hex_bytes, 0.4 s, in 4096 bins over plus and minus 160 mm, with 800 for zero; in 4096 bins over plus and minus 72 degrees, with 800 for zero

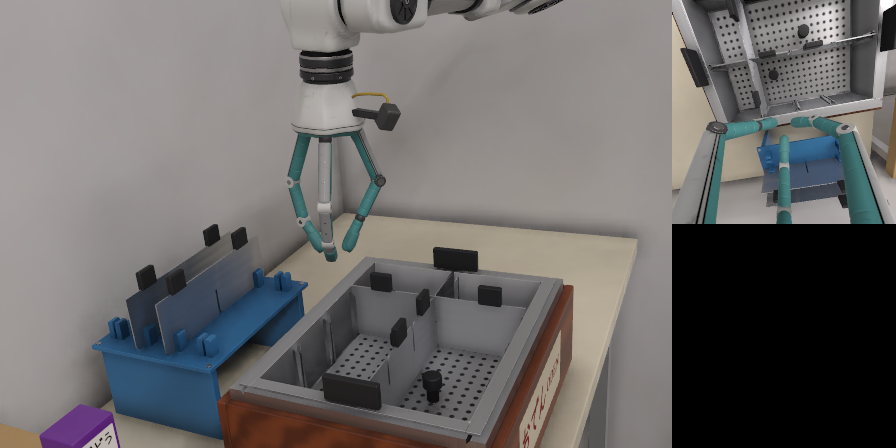R -35 356 852, -6 100 2, -92 -4 -40, 23, tips 0 -18 199, 16 9 199, -15 9 200. Base. Camera 1325, -3 36 93, 100 9 0

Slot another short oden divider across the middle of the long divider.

5EBD017FA83C812B63DDD800800800800800800800800800800800800
